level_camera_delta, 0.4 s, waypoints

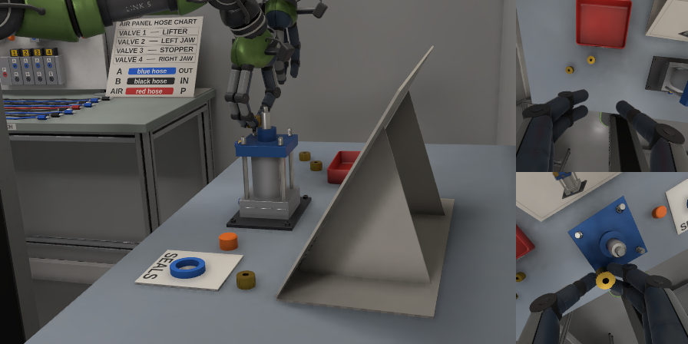R -17 229 1099, -5 100 -5, -66 -7 -74, 11, tips 0 -13 143, 12 15 145, -12 15 146. L 42 177 1267, 2 100 7, -28 7 -96, 36, tips 0 27 145, 12 -26 147, -12 -26 146. Base. Camera 387, -2 28 96, 100 5 0

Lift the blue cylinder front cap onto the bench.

R486460472500495500489t500527484i500475488m500474487 L500500500500500500501t500500500i500500500m500500500 B500500500
